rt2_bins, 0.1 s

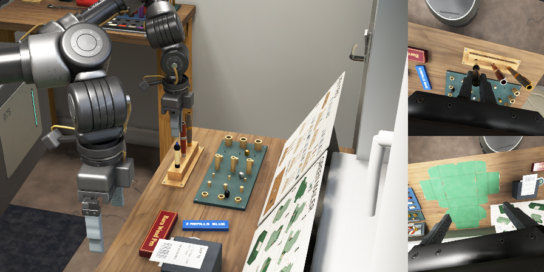R 458 -425 383, 0 0 -100, 0 100 0, 110. L 439 277 154, 0 0 -100, 12 99 0, 15. Base. Camera 726 -1231 1022, -12 86 -50, 99 14 1

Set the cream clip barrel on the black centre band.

0 128 128 128 128 128 128 0 128 129 123 128 128 126 254 128 128 128
